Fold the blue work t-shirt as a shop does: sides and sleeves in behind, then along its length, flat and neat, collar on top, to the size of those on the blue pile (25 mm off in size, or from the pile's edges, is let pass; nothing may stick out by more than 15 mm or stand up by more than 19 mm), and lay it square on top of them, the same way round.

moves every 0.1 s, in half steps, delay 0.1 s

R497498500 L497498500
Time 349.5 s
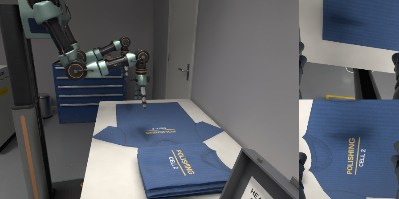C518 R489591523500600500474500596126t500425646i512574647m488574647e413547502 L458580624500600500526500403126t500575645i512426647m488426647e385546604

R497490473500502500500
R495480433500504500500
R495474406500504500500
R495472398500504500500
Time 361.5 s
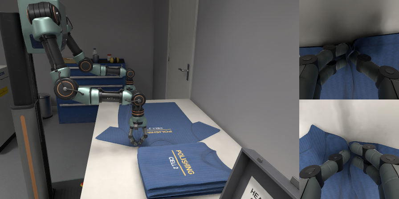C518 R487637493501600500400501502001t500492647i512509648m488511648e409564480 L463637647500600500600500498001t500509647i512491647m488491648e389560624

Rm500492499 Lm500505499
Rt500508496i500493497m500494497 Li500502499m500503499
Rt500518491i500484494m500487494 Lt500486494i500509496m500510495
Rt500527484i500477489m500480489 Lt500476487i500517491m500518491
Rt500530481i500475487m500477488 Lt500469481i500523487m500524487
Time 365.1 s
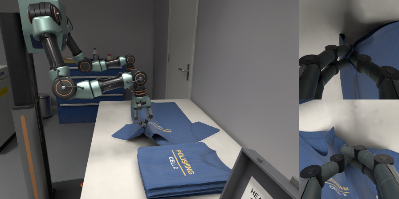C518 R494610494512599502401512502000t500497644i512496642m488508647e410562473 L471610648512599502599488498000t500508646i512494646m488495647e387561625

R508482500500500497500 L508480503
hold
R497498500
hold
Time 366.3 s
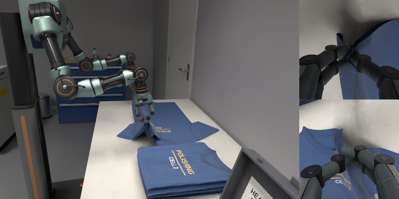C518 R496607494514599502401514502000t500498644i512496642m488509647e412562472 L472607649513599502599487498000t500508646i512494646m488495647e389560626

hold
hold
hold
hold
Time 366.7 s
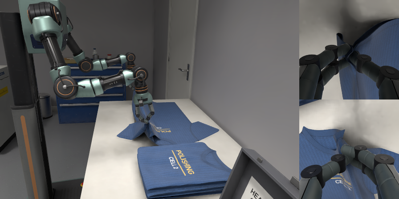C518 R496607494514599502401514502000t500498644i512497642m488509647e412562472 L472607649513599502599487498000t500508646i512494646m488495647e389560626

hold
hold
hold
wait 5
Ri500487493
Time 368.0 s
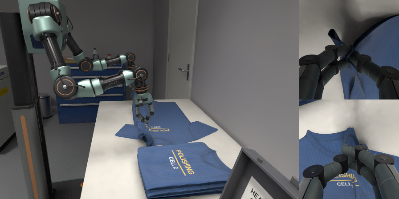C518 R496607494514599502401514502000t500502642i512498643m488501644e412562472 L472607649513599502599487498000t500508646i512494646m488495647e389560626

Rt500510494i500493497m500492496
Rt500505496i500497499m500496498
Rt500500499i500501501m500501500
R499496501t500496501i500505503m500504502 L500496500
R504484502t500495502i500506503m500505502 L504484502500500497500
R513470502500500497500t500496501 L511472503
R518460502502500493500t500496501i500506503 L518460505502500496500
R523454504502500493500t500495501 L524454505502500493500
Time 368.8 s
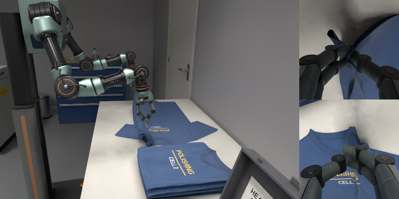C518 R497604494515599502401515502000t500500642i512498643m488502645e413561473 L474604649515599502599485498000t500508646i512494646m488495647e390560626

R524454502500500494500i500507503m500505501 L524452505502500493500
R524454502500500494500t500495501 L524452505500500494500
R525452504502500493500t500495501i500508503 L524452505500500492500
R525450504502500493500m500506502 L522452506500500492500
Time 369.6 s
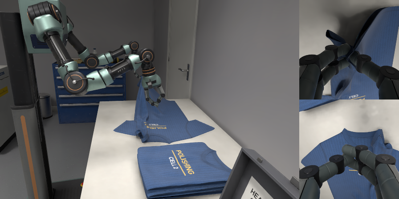C518 R509584496524597504403524503000t500498641i512498643m488503645e423556473 L485584651524597503597476498000t500508646i512494646m488495647e399554629

R524460505500500494500i500510505 L524460505502500496500
R524462502500500494500 L523462504500500494500
R520470503m500499500 L520470503500500494500
R514478503500500497500 L514478503502500496500
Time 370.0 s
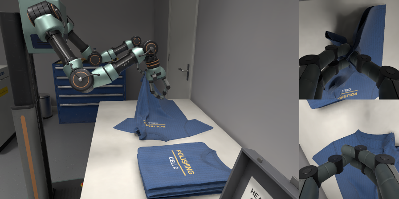C518 R515576497528596504404528503000t500496641i512497642m488508646e429554475 L491576652528596504596473497000t500508646i512494646m488495647e404549629

R507488502m500498500 L507486502
R500496500 L500494500
Rm500498500
Rm500498499
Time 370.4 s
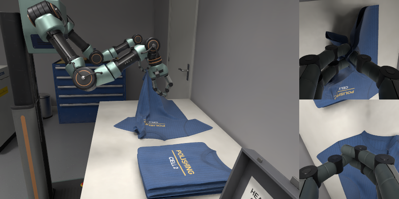C518 R518573497529596504404529503000t500496641i512497642m488507647e431552476 L494573653529596505596471497000t500508646i512494646m488495647e406548629

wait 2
Ri500511505
hold
Rm500498500
R491502503t500492503i500515506m500502501
R483512508500500503500t500474505i500532508m500518502
R474522513500500506500t500456504i500545507m500535501
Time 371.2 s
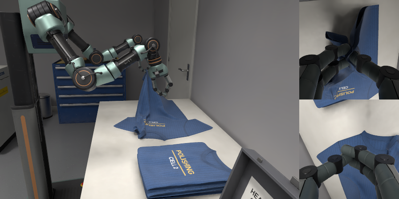C518 R517574497529596504404529503000t500496641i512497642m488506647e431553476 L494573652529596505596471497000t500508646i512494646m488495647e406548629

R467526517500500508500t500457501i500543503m500538499
R464530520500500508500i500529498
R461534520497500508500t500489498
R458538523498500510500t500498500
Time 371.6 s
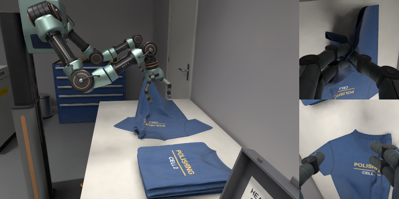C518 R510581501523597504403523503079t500449645i512546649m488544647e425557480 L494573653529596505596471497000t500508646i512494646m488495647e406548629

R457538524498500510500i500502499
R454540524498500510500i500500499m500501500
R454540524498500510500t500501500
R454542524500500511500t500501500
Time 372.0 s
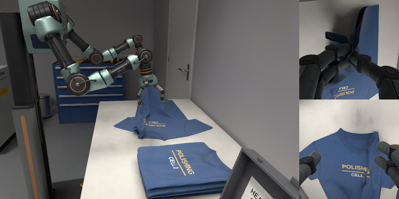C518 R502589506517599502401517502083t500449645i512550647m488547646e420561484 L494573653529596505596471497000t500508646i512494646m488495647e406548629

R457540524500500511500t500501500i500499499
R457540524498500510500
R457540524498500510500t500501500i500499500
R461534520498500510500t500501500
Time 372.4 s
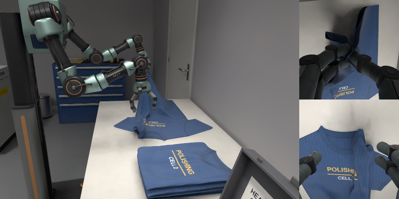C518 R492598511509600501400509502081t500449645i512549646m488547646e413564490 L494573653529596505596471497000t500508646i512494646m488495647e406548629

R463532519498500510500
R467528517498500507500
R471526516500500506500
R478518509
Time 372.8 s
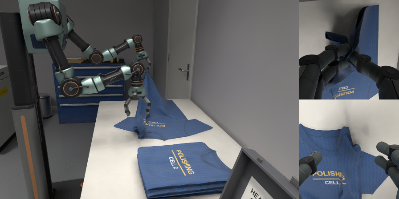C518 R484606515502600500400502502081t500450645i512548647m488547646e408566495 L494573653529596505596471497000t500508646i512494646m488495647e406548629

R490506504500500503500
hold
hold
hold
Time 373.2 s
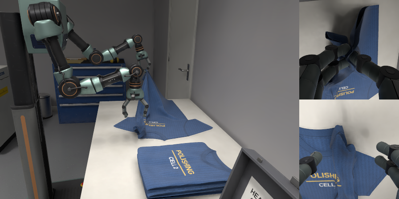C518 R482608517500600500400500502081t500450645i512548647m488547646e406567496 L494573653529596505596471497000t500508646i512494646m488495647e406548629

R478502532t500505500i500495500m500495500
R458506564
R452510575i500495500m500495500
R463510560t500503500i500496500m500497500
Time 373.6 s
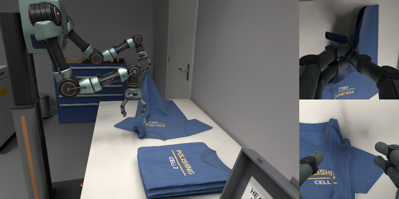C518 R476609526500600500400500502073t500454645i512544647m488544646e399567508 L494573652529596505596471497000t500508646i512494646m488495647e406548629

R482506528
Rt500502500m500498500
Rt500507500i500495500m500494500
Rt500503500i500498500m500498500
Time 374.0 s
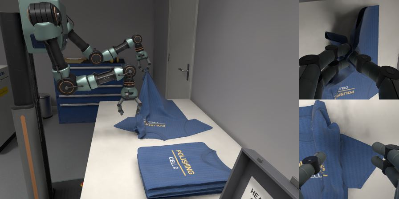C518 R473611532500600500400500502068t500456645i512542647m488542646e397567512 L494573653529596505596471497000t500508646i512494646m488495647e406548629

Rt500500501i500501500m500501500
Ri500502500
hold
R496498498
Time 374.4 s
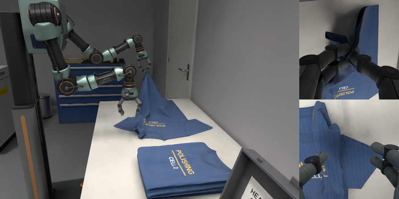C518 R473611531500600500400500502065t500458646i512541647m488540646e397567512 L494573653529596505596471497000t500508646i512494646m488495647e406548629

hold
R499498499
hold
hold
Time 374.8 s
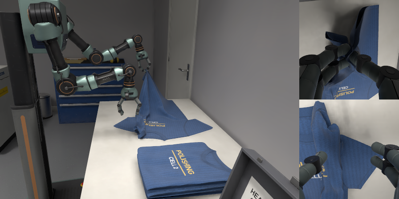C518 R473611531500600500400500502066t500458646i512541647m488541646e397567512 L494573653529596505596471497000t500508646i512494646m488495647e406548629

Rt500505500i500495500m500495500
hold
Ri500495500m500495500
Rt500505499i500495500m500495500
Rt500505500i500495500m500495500
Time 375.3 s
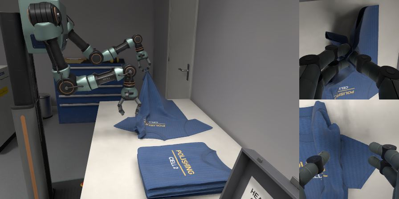C518 R473611531500600500400500502058t500462646i512537647m488537646e397567512 L494573653529596505596471497000t500508646i512494646m488495647e406548629

Rt500505500i500495500m500495500
Rt500505500i500495500m500495500
Rt500505500i500495500m500495500
Rt500505500i500495500m500495500
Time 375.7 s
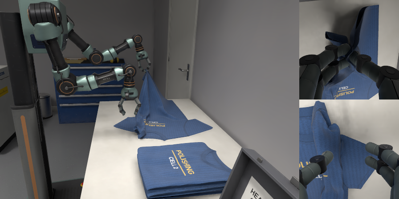C518 R473611531500600500400500502046t500468646i512531647m488531646e397567512 L494573653529596505596471497000t500508646i512494646m488495647e406548629

Rt500505500i500494500m500495500
Rt500505500i500494500m500495500
Rt500505500i500494500m500495500
Rt500505500i500494500m500495500
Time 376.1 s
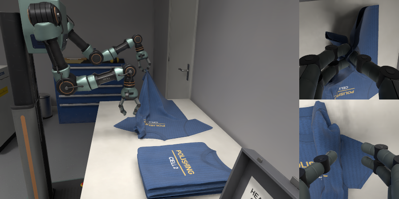C518 R473611531500600500400500502034t500474646i512525647m488525646e397567512 L494573653529596505596471497000t500508646i512494646m488495647e406548629

Rt500505500i500494500m500495500
Rt500505500i500494500m500495500
Rt500505500i500494500m500495500
Rt500505500i500494500m500495500
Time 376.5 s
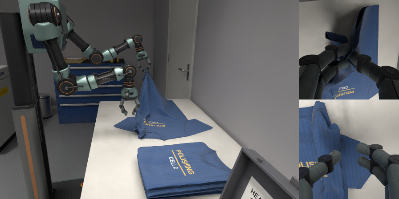C518 R473611531500600500400500502022t500480646i512518647m488520646e397567512 L494573653529596505596471497000t500508646i512494646m488495647e406548629

Rt500505500i500494500m500495500
Rt500505500i500494500m500495500
Rt500505500i500494500m500495500
Rt500505500i500494500m500495500
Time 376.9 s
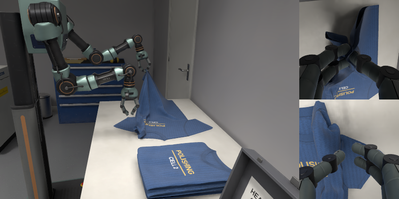C518 R473611531500600500400500502009t500486646i512511647m488514647e397567512 L494573653529596505596471497000t500508646i512494646m488495647e406548629

Rt500505500i500495500m500495500
Rt500505500m500495500
Rt500504500m500495500
Rt500503499i500497499m500498499
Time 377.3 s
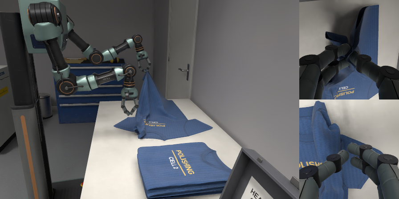C518 R473611531500600500400500502000t500492646i512505647m488508647e397567512 L494573653529596505596471497000t500508646i512494646m488495647e406548629

Rt500511494i500490495m500492496
Rt500520489i500484492m500485493
Rt500522487i500482490m500484492
Rt500514492i500488494m500490495
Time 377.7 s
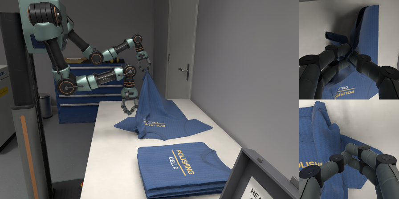C518 R473611531500600500400500502000t500497644i512502646m488503645e397567512 L494573653529596505596471497000t500508646i512494646m488495647e406548629

Rt500506497i500493497m500496498
Rt500499500i500499500m500501501
Rt500498500i500501500m500502501
hold
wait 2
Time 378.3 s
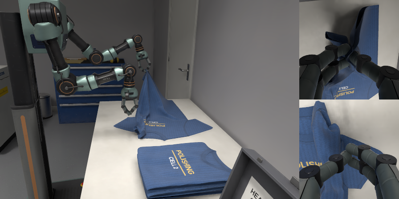C518 R473611531500600500400500502000t500495644i512503646m488504646e397567512 L494573653529596505596471497000t500508646i512494646m488495647e406548629

hold
hold
hold
hold
Ri500499500
Rm500499500
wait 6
Rt500501500
hold
hold
L497498497
L499498493 B500502500
L500496489 B500505500
L502496487 B500507500
L502498484 B500509500
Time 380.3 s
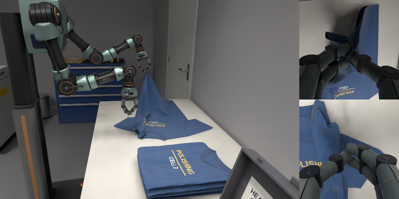C518 R473611532500600500400500502000t500495644i512503646m488504646e397567513 L494573652529596505596471497000t500508646i512494646m488495647e406548629

L503498480 B500511500
L504498475 B500513500
L504498472 B500514500
L505498473 B500514500
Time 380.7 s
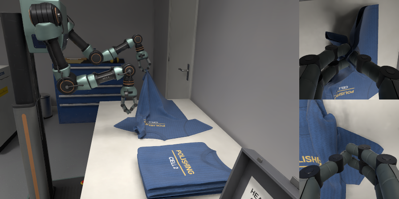C518 R471611538500600500400500502000t500495644i512503646m488504646e395567519 L494573652529596505596471497000t500508646i512494646m488495647e406548631

L505496470 B500515500
Rt500502500i500498499 L505496470 B500516500
L505498470 B500515500
L505498473 B500514500
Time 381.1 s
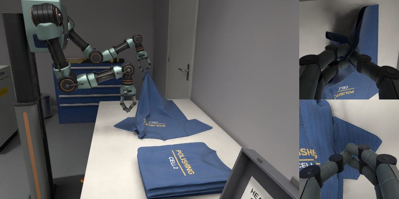C518 R470611544500600500400500502000t500496645i512503646m488504646e394567524 L494573652529596505596471497000t500508646i512494646m488495647e405548632

Rt500501499i500499499 L504498472 B500513500
L504498475 B500512500
L504496477 B500511500
L502496484 B500509500
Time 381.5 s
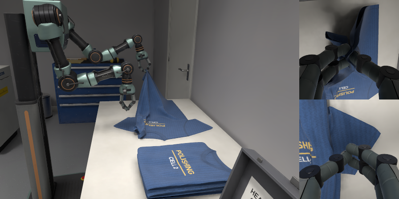C518 R468611550500600500400500502000t500496644i512503646m488504646e392567530 L494573653529596505596471497000t500508646i512494646m488495647e405548633

R499498499 L500498486 B500507500
L500498489 B500504500
hold
hold
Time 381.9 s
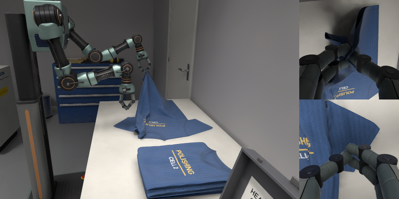C518 R467611552500600500400500502000t500496644i512503646m488504646e391567532 L494573653529596504596471497000t500508646i512494646m488495647e405547633

hold
hold
hold
hold
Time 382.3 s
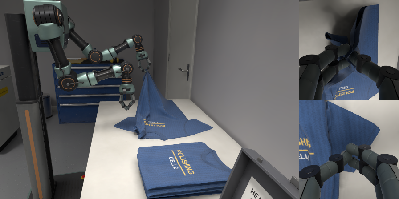C518 R468611551500600500400500502000t500496644i512503646m488504646e391567532 L494573652529596505596471497000t500508646i512494646m488495647e405547633

L497498500
hold
R497500500t500500499m500501500
R494506497t500490502i500510502m500510502
R492514494t500474503i500526503m500526502
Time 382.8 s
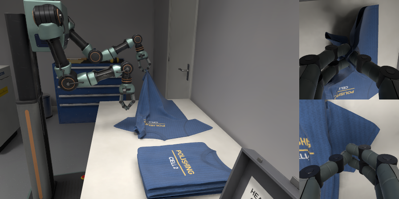C518 R467611552500600500400500502000t500495644i512504646m488505646e391567532 L494573652529596505596471497000t500508646i512494646m488495647e405547633

R490516493t500470502i500530501m500531501
R492516494500502500500t500472500i500528499
R493516496i500518498m500516498
R490516495t500492499
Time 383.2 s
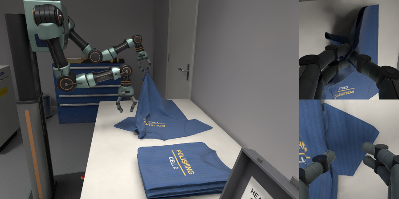C518 R466614550500600500400500503048t500466647i512531648m488532648e390567531 L494573652529596505596471497000t500508646i512494646m488495647e405547633

R493516496m500505499
R494518497
R494518497
R494518497500502497500
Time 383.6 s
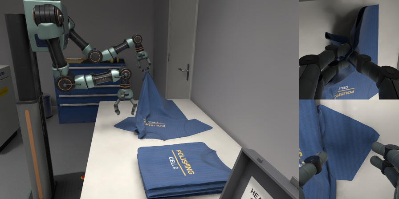C518 R465619550499600500400499503065t500458646i512541647m488540646e388568529 L494573652529596505596471497000t500508646i512494646m488495647e405547633

R494516497
R494518500
R494520500
R496520498
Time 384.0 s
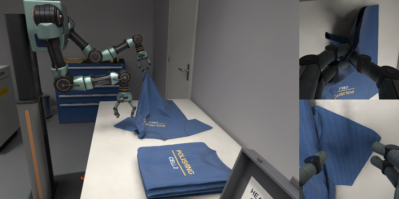C518 R464623549500600500400500504066t500458646i512541647m488541646e387568529 L494573652529596505596471497000t500508646i512494646m488495647e405547633

R496520498
R497520500500502500500
R497520500
R497516500
